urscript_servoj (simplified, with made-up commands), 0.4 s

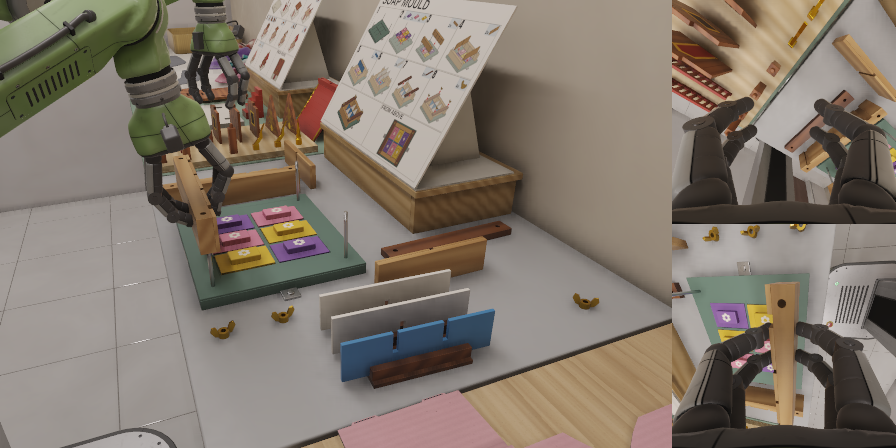R joints -28 -46 48 111 129 128 -19, 323 -96 114, 20 0 -98, -98 0 -20, 19, tips 19 -16 145, 18 19 146, -18 19 146, -18 -17 145. L joints 22 -27 85 49 129 135 -126, 439 345 151, 0 0 -100, 60 -80 0, 67, tips 18 41 146, 18 -42 147, -18 -41 147, -18 41 146. Torso joints 774. Base. Camera 256 -749 407, 33 83 -45, 93 -38 -1
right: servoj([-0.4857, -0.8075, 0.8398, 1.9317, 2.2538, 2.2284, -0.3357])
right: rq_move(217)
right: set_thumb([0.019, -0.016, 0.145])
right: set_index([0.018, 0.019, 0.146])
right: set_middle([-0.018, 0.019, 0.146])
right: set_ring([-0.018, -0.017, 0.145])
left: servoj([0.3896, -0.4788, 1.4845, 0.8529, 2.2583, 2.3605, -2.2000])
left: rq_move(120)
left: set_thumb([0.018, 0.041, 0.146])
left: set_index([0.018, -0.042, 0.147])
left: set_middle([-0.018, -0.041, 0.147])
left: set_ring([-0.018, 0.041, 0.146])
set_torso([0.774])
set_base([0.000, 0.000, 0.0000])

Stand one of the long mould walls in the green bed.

right: servoj([-0.4841, -0.7559, 0.7070, 1.9098, 2.3570, 2.0631, -0.2286])
right: rq_move(246)
right: set_thumb([0.019, 0.008, 0.134])
right: set_index([0.018, -0.020, 0.123])
right: set_middle([-0.018, -0.020, 0.122])
right: set_ring([-0.018, 0.017, 0.127])
left: rq_move(121)
left: set_thumb([0.018, 0.042, 0.147])
left: set_index([0.018, -0.041, 0.147])
set_base([0.000, 0.000, 0.0002])
